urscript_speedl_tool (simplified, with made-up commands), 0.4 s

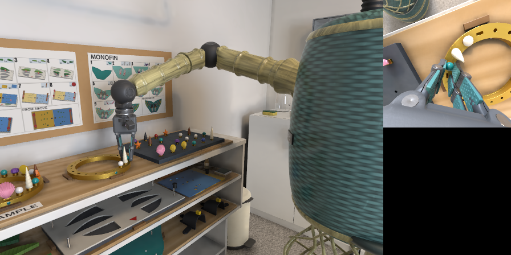R -242 292 865, -1 100 0, -98 -1 -21, 16. Base. Camera 1162, 0 21 98, 100 0 0

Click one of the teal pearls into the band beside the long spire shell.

speedl(in_tool([0.000, 0.001, 0.004, 0.01, 0.01, 0.00]), a=5)
rq_move(178)
set_base([0.000, 0.000, 0.000])
